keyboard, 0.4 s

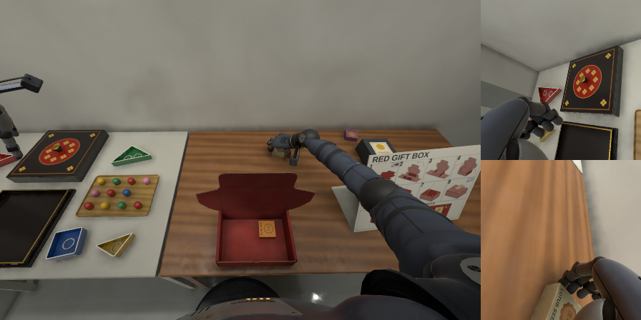R 188 685 587, 16 95 28, -87 0 49, 76, tips 15 1 125, 21 93 125, 4 92 125, -12 93 122, -28 94 107. L -563 339 323, -18 97 -18, 70 0 -71, 84, tips 15 3 124, 21 -97 125, 3 -97 125, -13 -97 122, -27 -95 107. Base. Head -9 52. Camera 1486, 0 78 62, 100 0 0

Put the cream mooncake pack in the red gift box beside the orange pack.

R> x8 thumb 0 3 0 index 0 -5 0 middle 0 -4 0 ring 0 -4 0 little 1 -12 2 L> x1
